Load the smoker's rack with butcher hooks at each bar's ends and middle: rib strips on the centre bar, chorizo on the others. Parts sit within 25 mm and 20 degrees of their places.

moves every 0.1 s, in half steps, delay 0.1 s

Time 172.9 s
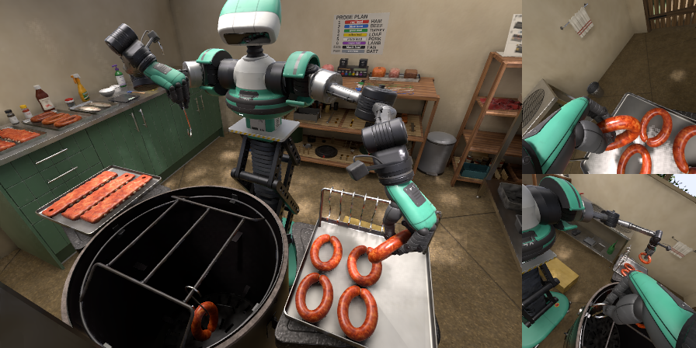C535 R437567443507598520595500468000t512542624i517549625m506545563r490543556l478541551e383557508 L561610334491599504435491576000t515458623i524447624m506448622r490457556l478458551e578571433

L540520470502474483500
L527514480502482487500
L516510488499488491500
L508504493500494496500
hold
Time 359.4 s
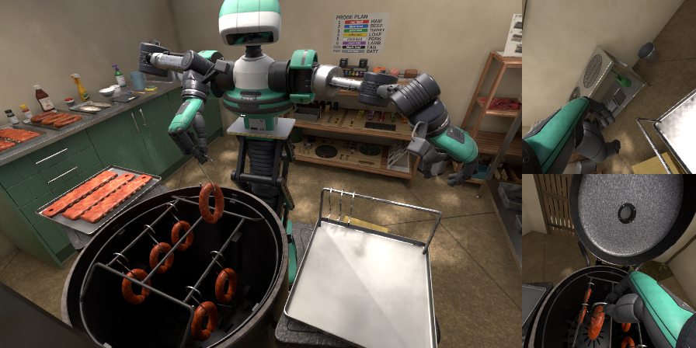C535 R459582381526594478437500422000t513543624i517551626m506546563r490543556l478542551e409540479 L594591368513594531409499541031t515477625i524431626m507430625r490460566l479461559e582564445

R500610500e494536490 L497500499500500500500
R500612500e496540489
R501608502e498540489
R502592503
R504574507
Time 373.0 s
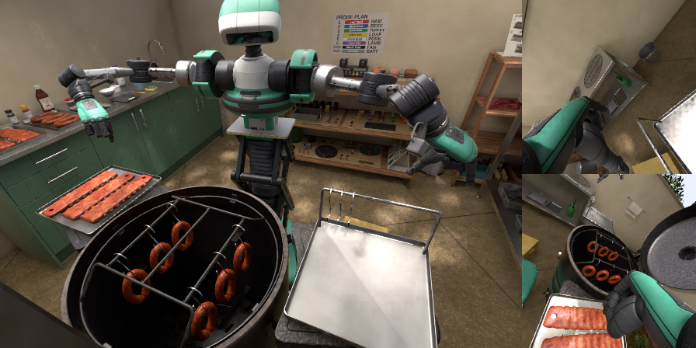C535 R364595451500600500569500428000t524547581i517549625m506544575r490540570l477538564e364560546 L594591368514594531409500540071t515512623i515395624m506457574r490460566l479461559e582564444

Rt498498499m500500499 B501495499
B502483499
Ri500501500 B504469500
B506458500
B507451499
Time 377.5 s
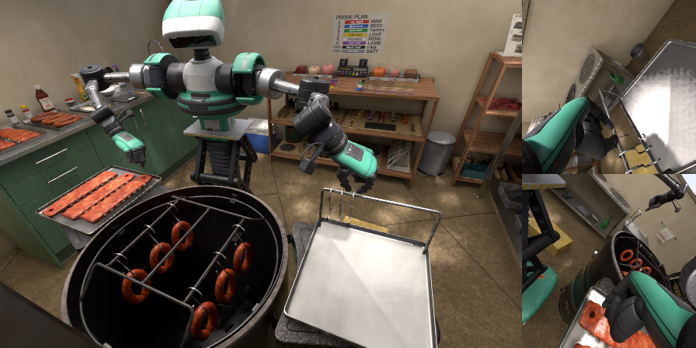C535 R374631466498600496590500457000t521544580i518548625m506544574r490540566l478538560e312564547 L550602374515594531409500542001t516466623i516444624m506457573r490460565l479461559e536568454

Lt499502501i499495501m500500501r500500501l500500501
hold
hold
L498500501
hold
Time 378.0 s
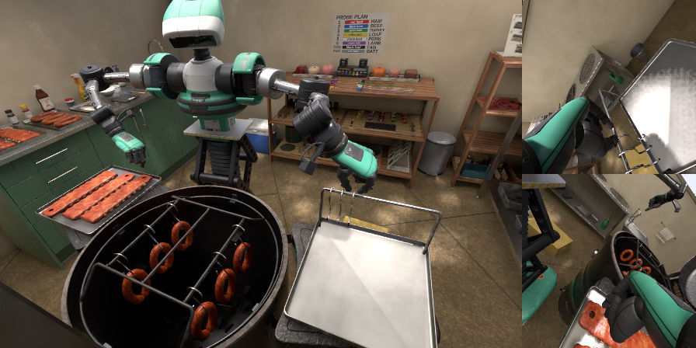C535 R374631465498600495590500457000t521544580i518548625m506544574r490540566l478538560e312564547 L550602374514594531409500542004t515467624i516440625m506456574r490460566l478461560e536568454

hold
hold
R493514500
R488528500500498500500
R488540500
R492544498
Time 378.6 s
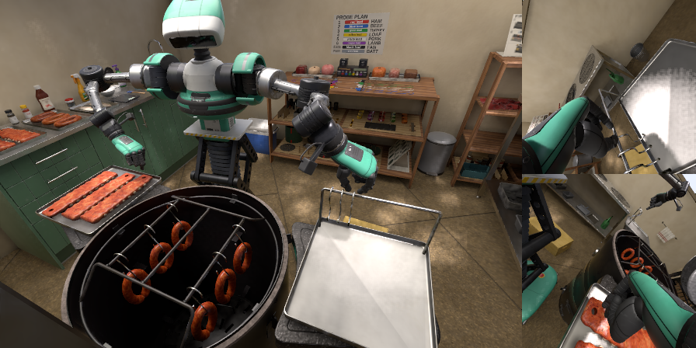C535 R373634465498600495591500458000t521544580i518548625m506544574r490540566l478538560e312565547 L550602374514594531409500542004t515467624i516440625m506456574r490460566l478461560e536568454

R495542499
R499536498
R507524496
R517510493
R526502489
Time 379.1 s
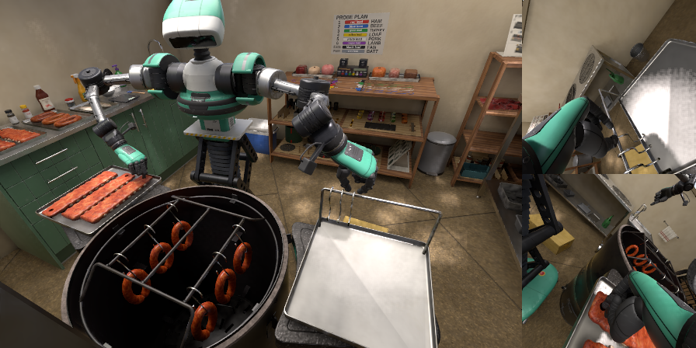C535 R373643465498600496591500458000t521544580i518547624m506544574r490540566l478538560e312567544 L550602374515594531409500542004t515467624i516440625m506456574r490460566l478461560e536568454

R531498486i499501500
R526496489
R517490493
R508470498e500486500
R501450502
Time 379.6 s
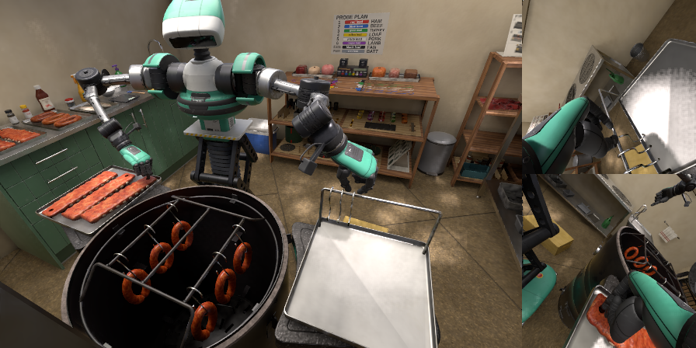C535 R379642462497600496591500458000t521544580i518545624m506544574r490540566l478538560e313566538 L550602374515594531409500542004t515467624i516440625m506456574r490460566l478461560e536568454

R497448502
R498460501i500502501
R500476500
hold
hold
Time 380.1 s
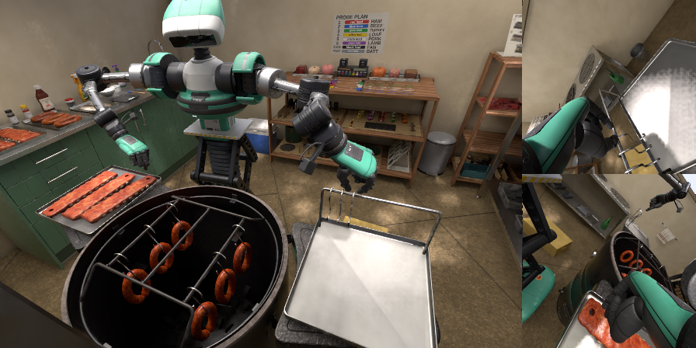C535 R378632462497600495591500458000t521544580i518547624m506544574r490540566l478538560e312564540 L550602374514594531409500542004t515467624i516440625m506456574r490460566l478461560e536567454

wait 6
Rt500500502i499503501m500500501
Rt499498518i498518504m499500512r500499505l500500501
Rt497481538i500537504m498511532r499501524l501497514
Rt495458540i502546500m498541546r498527550l498511539
Rt496448524i503537497m499555538r498554550l495544546
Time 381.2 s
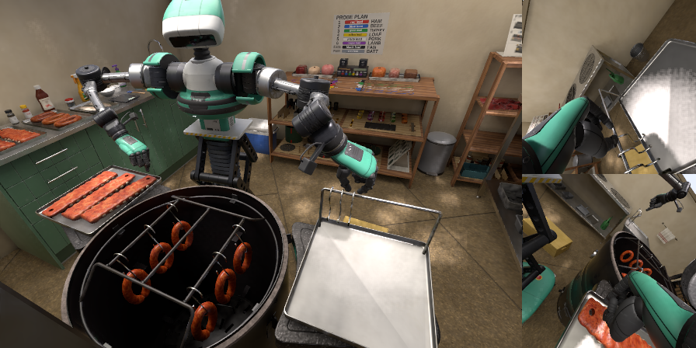C535 R378632462498600495591500458000t520542599i516565628m505544588r490538574l478537563e312564540 L550602374514594531409500542004t515467624i516440625m506456574r490460566l478461560e536567454

Rt498463507i504523496m500545518r498564529l493566527
Rt499481499i503515496m500527503l494554504
Rt499492498m500513499r500518498l499526494
Rt499496499r500506498l501508496
Rt500505501i500502500m500499500r500500499l501502499
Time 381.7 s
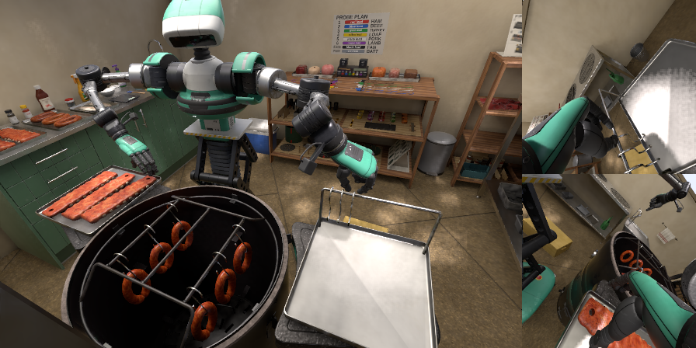C535 R378632462497600495591500458096t515490623i521601626m504604626r487604622l471601604e312564540 L550602374514594531409500542004t515467624i516440625m506456574r490460566l478461560e536567454

R496498493t500510502i500495500m500491500r500494500l500496502
R490498483500502500500i500490500m500488500r500488500l500493504
R480496470500504500500t500506500i500495500m500490500r500489500l500492504
R474494459500506500500t500503500i500497500r500495500l500498501
R470492452500506500500t500503500i500498500r500498500l500498501
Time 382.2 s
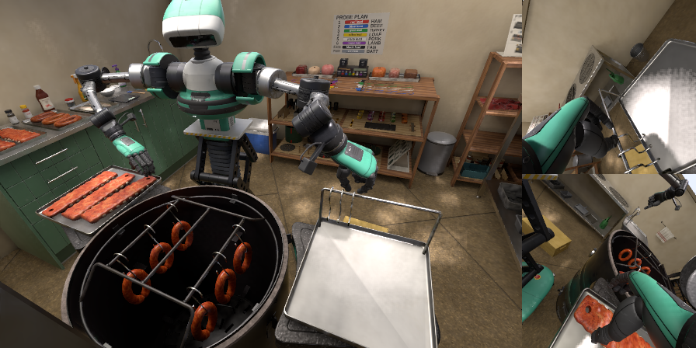C535 R376632459497600496590500457081t515498625i521594626m504595625r487595622l472596607e313563539 L550602374514594531409500542004t515467624i516440625m506456574r490460566l478461560e536567454

R468492452500508500500t500503500m500499500e507492475
R468492452500508500500t500500499i501500500e506490474
R469492453498508501500t500502500i501500500m500499500e505492476
R469492453498506501500t499500500
R469492453499506498500t500501500i500499500
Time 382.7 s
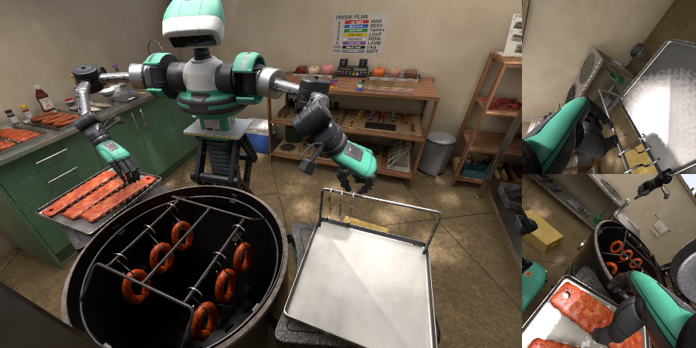C535 R368630446497600496587500451077t515501624i521593626m504592625r487593622l472594607e314562532 L550602374515594531409500542004t515467624i516440625m506456574r490460566l478461560e536568454

R475494461500506500500
R481496472500506500500
R488498484t500499500m500501500
hold
R500498500498500501500
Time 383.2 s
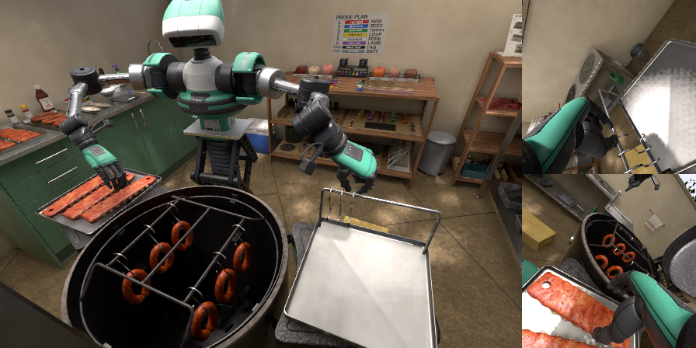C535 R362629437498600496585500447075t515502624i521592626m504592625r487593622l472594607e315562527 L550602374515594531409500542004t515467624i516440625m506456574r490460566l478461560e536568454

hold
hold
R499512498
R499526498
R499546498
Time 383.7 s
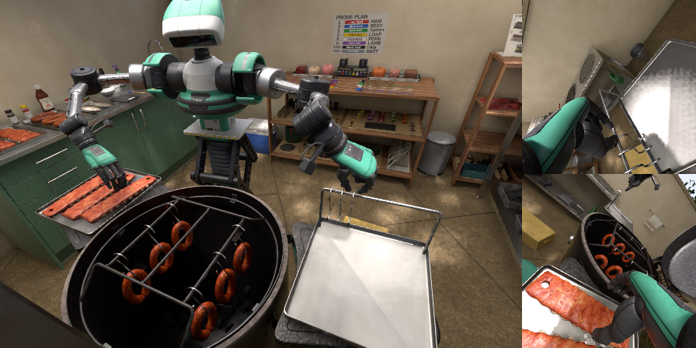C535 R362630437497600495585500447076t515501624i521592626m504593625r487593622l472594607e315562527 L550602374514594531409500542004t515467624i516440625m506456574r490460566l478461560e536568454

R499560498500498500500e505514481
R499558498 Le498504497
R498546497
R504530495
R510514494 L500498500
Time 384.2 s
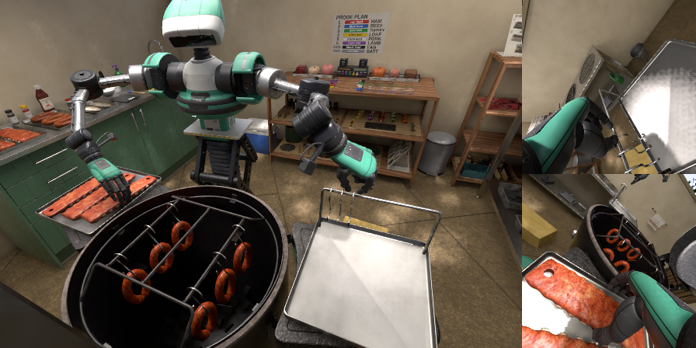C535 R362643437497600496585500448077t515501624i521592626m504593625r487593622l472594607e316566523 L550602374514594531409500542004t515467624i516440625m506456574r490460566l478461560e536568453

R510506497
R503508501t500503501
R498506501t501504501i500502500
hold
R500502500t501504500i500503499
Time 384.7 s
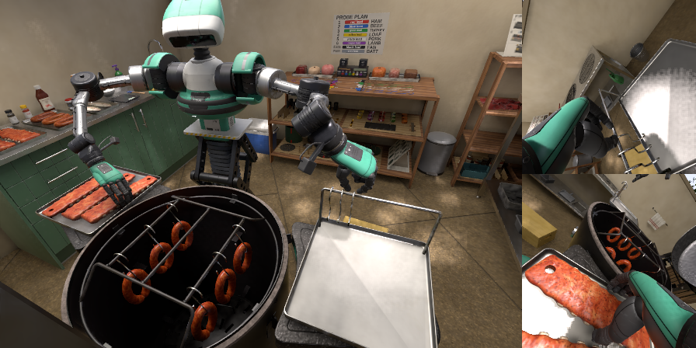C535 R363645436497600495585500448077t515500624i521590626m504592625r487593622l472594607e316567522 L550602374515594531409500542004t515467624i516440625m506456574r490460566l478461560e536568453

Rt500501500i500502499m500498500r500498500l500498501
Rt500499500i500497500m500495500r500495500l500496502
Ri500495500r500495500l500495502
Ri500495500m500495500r500495500
Ri500496500m500495500r500495500l501495500
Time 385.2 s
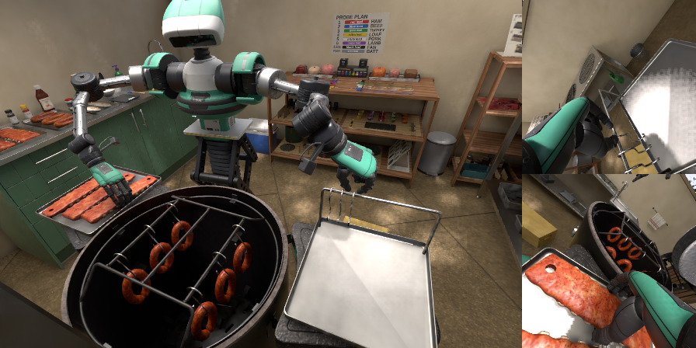C535 R363646436497600496585500448075t515499624i521588626m504589625r488589622l472590609e316567522 L550602374514594531409500542004t515467624i516440625m506456574r490460566l478461560e536568453

Ri500495500m500495500r500495500
Ri500495500m500495500r500495500l500497500
Ri500495500m500495500r500495500l500496500
Rt500511501m500498500r500495500
Rt501527500i500490499m500495499r500498500
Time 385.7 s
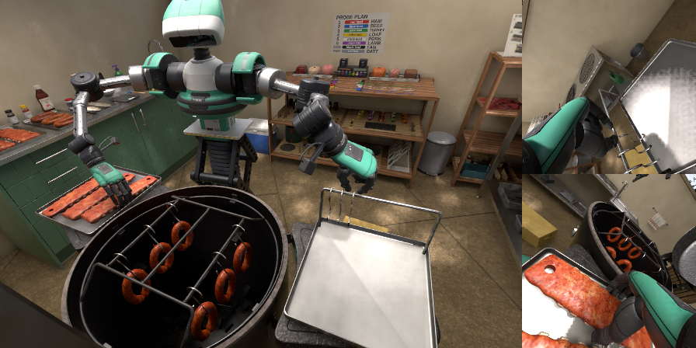C535 R363646436497600496585500448069t515498624i521582625m504582626r488582622l473583609e316567522 L550602374514594531409500542004t515467624i516440625m506456574r490460566l478461560e536568453

Rt502540497i499483498m500492498r500496500l500499500
Rt502539496
Rt502538495i499480497m500489498r500495499l500498500
Rt502536495r500494499
Rl500498500
hold
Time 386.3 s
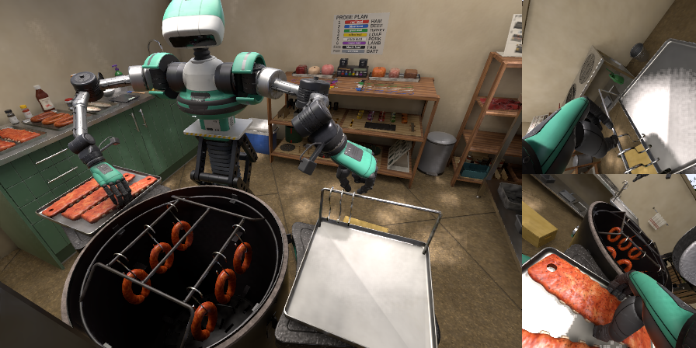C535 R363646436497600496585500448062t515504625i521581625m504581625r487581621l473579609e316567522 L550602374514594531409500542004t515467624i516440625m506456574r490460566l478461560e536568453

hold
R500488500
R500474500
R500448500
R499430503500502500500t499535495r501494499
R492414502500508500500e494468522
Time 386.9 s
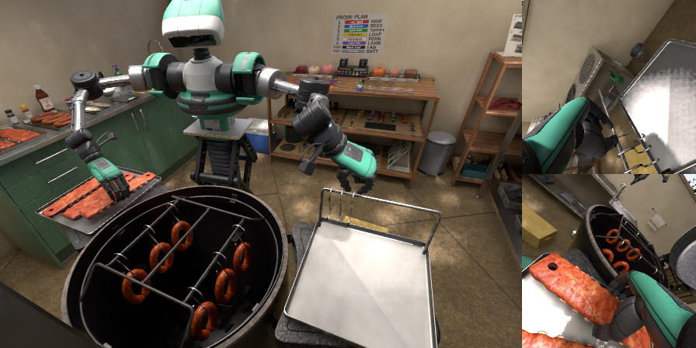C535 R363639436497600496585500447062t516505625i521581625m504581625r487581621l473579609e316566523 L550602374515594531409500542004t515467624i516440625m506456574r490460566l478461560e536568453

R484414505500518500500e495466531
R472418504500532500500e492470539
R461432509502542499500e492478546
R453430506499548498500e492480551
R451434507500552500500e495482547
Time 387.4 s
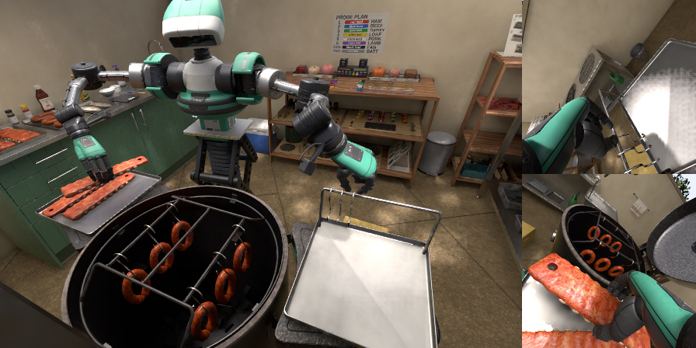C535 R356619437496600496569500428062t516505625i521581625m504581625r487581621l473579609e314559532 L550602374514594531409500542004t515467624i516440625m506456574r490460566l478461560e536568453

R451436507500554500500e497482543
R451436507500554500500
R451436507500554500500
R453436506502554499500t498535495
R456440507502550499500
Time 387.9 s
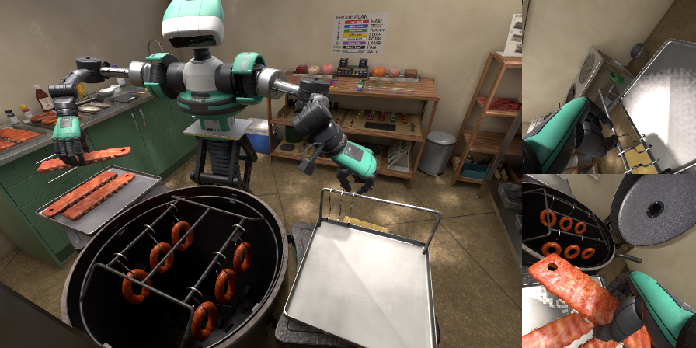C535 R342604439495600498527500404062t516505625i521581625m504581625r487581621l473579609e313555543 L550602374514594531409500542004t515467624i516440625m506456574r490460566l478461560e536568453

R462446506500542500500
R472462504500530500500
R483476503501518502500
R492486502501508502500
hold
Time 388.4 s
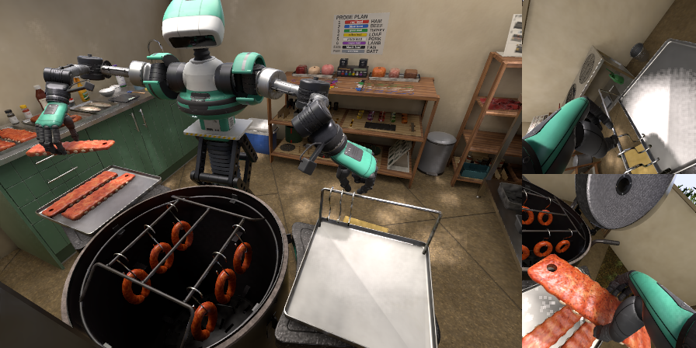C535 R334594440495600500498500400062t515505625i521581625m504581625r487581621l473579609e313554546 L550602374515594531409500542004t515467624i516440625m506456574r490460566l478461560e536568453

hold
hold
L503512505
L506528510
L510542513499500498500
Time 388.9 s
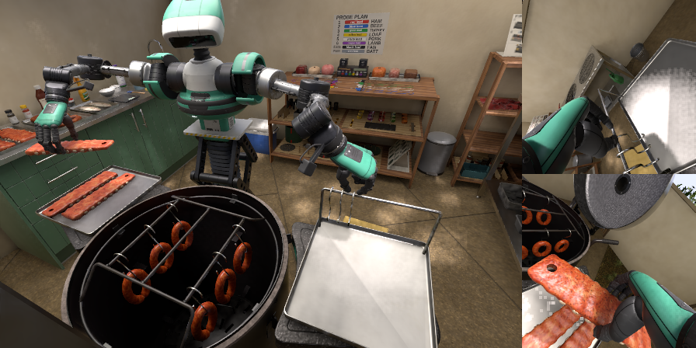C535 R334594440495600500497500400062t515505625i521581625m504581625r487581621l473579609e313553546 L550604375515594531409500542004t515467624i516440625m506456574r490460566l478461560e537569454

L511548515
L511546515497500499500
L507536512
L504518507
hold
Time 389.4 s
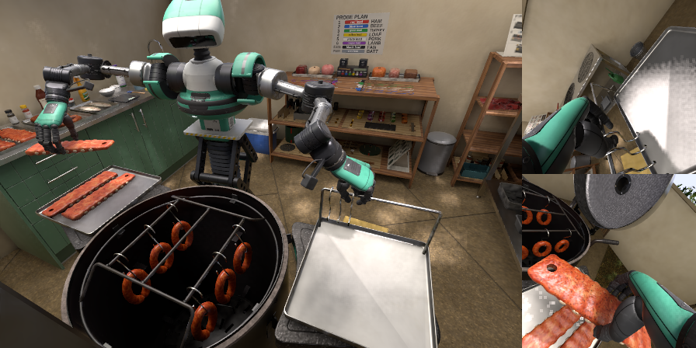C535 R334594440495600500497500400062t515505625i521581625m504581625r487581621l473579609e313553546 L552615378516594530409502542004t515467624i516440625m506456574r490460566l478461560e541572458

L500500500
Lt500495500i500503500
hold
L501500502t500495500i500503500
Lt500496500i500504500
Lt500496500
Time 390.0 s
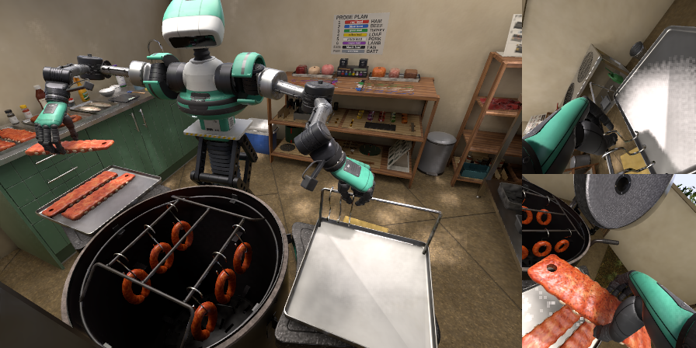C535 R334594440495600500497500400062t515505625i521581625m504581625r487581621l473579609e313553546 L552615378515594530409502542000t515463624i516442625m506456574r490460566l478461560e541572458

Lt500496500i501504500
Lt500496500i501504500
Li501504500
Lt500496499i500503499r500500499l500500499
Lt500496498i500503498m500500497r500500497l501500497
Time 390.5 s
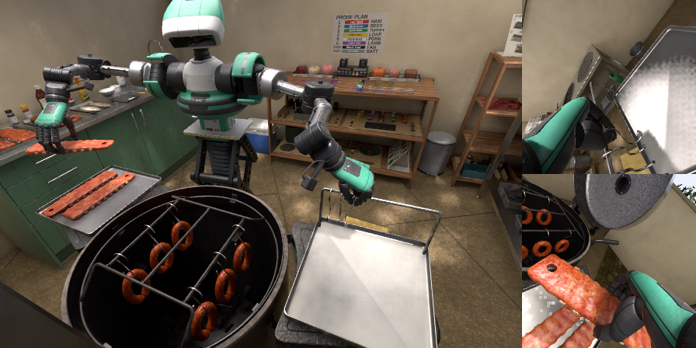C535 R334594440495600500497500400062t515505625i521581625m504581625r487581621l473579609e313553546 L552615378515594530409502542000t515458625i517447626m506456574r490460566l478461560e541572458

hold
Lt501495499i501504499m500500497r500500497
Lm500500497r500500497l500500498
Lm500500497l500500498
Lm500500497r500499498l500499498
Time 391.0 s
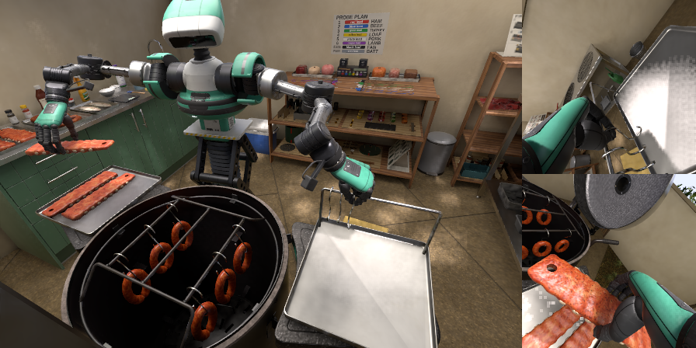C535 R334594440495600500497500400062t515505625i521581625m504581625r487581621l473579609e313553546 L552615378515594530409502542000t515457624i517447625m506456571r490460563l479461557e541572458

Lt501495498
Lm500500498r500499499l500499499
Lr499499499
hold
L503498501
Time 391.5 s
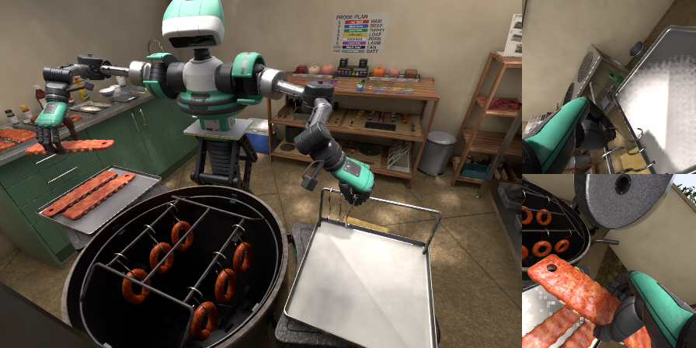C535 R334594440495600500497500400062t515505625i521581625m504581625r487581621l473579609e313553546 L552615378515594530409502542000t515457624i517447626m506456567r490459560l479460555e541572458

hold
hold
L500496500
L500488500t501494498i500506498
L499476498r500499499l500500499
